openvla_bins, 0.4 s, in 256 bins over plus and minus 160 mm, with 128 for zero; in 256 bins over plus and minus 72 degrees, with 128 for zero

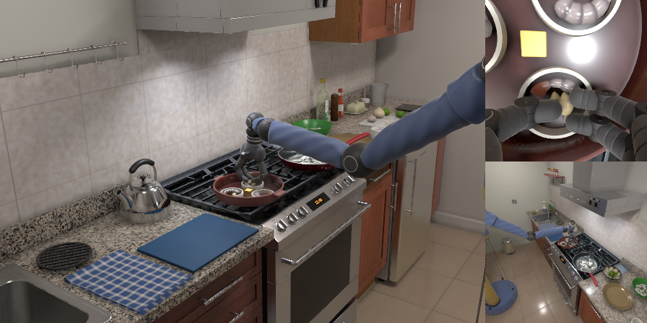R 32 83 2244, -8 92 39, -81 -28 51, 5, tips 0 -16 159, 15 12 160, -15 10 161. Base. Camera 1780, -3 -95 -32

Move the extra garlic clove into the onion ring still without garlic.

135 119 109 126 142 132 3 128 128 128 128 128 128 128 128 128 128 128 128
